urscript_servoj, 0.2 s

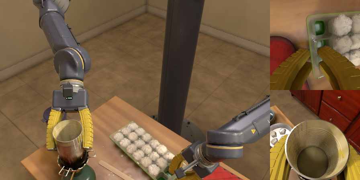R joints 54 20 -77 82 34 -43 53, 742 31 218, 66 48 -57, 58 -81 0, 70. L joints 29 40 -51 80 93 -73 28, 533 264 27, 3 -43 -90, -23 -88 41, 12. Camera 1011 404 781, -64 -41 -65, -55 84 1
servoj([0.9343, 0.3525, -1.3441, 1.4283, 0.5954, -0.7430, 0.9253]) # right
rq_move(93) # right
servoj([0.5013, 0.6985, -0.8981, 1.3903, 1.6233, -1.2820, 0.4899]) # left
rq_move(226) # left

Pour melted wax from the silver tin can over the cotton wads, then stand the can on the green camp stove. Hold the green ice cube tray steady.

servoj([0.9319, 0.3511, -1.3443, 1.4237, 0.5922, -0.7384, 0.9237]) # right
rq_move(26) # right
servoj([0.5008, 0.6970, -0.8979, 1.3869, 1.6228, -1.2808, 0.4871]) # left
rq_move(201) # left
